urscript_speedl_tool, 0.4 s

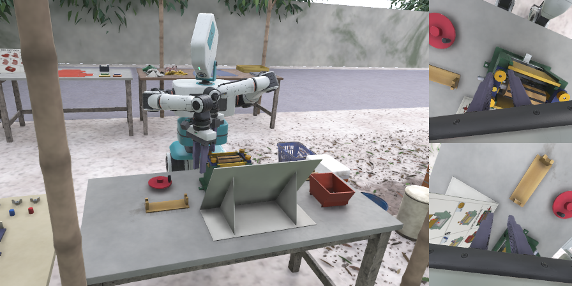R -30 551 1093, 0 100 0, -64 0 77, 32. L 6 567 1315, 1 100 0, 70 -1 72, 32. Base. Camera 748, 2 37 93, 100 -5 0

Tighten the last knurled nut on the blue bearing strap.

speedl(in_tool([0.000, 0.000, 0.000, 0.00, 0.00, 0.00]), a=5) # right
rq_move(193) # right
speedl(in_tool([0.000, 0.000, 0.017, 0.01, 0.01, -1.79]), a=5) # left
rq_move(191) # left
set_base([0.000, 0.000, 0.000])
